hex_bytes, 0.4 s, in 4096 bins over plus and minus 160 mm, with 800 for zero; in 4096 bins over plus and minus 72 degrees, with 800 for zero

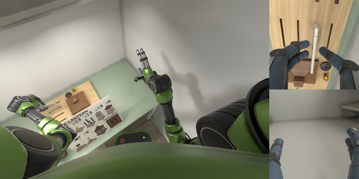R 32 532 444, -38 8 92, -3 -100 7, 126, tips 0 -75 146, 12 74 147, -12 74 147. L -687 830 259, 0 100 0, -57 0 82, 20, tips 0 19 145, 12 -18 147, -12 -18 146. Base. Head -8 64. Camera 977, 0 90 44, 100 0 0

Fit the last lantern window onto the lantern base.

800800800800800800000800800800800800800800800800800800800800800800F268007998018008677FC800845801800800800800800
